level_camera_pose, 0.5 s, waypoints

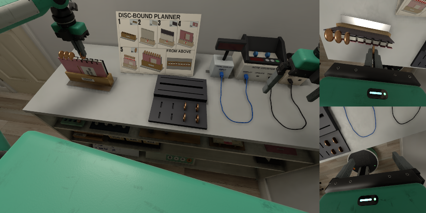R 378 314 270, 0 100 0, 96 0 -27, 110. L -336 367 542, 0 100 0, 98 0 -19, 4. Base. Camera 1326, 0 82 57, 100 0 0
R594579318500600500596500473110 L416592385500600500598500481004 B500500500

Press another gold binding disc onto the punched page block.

R594578318 L403593393500600500598500480000
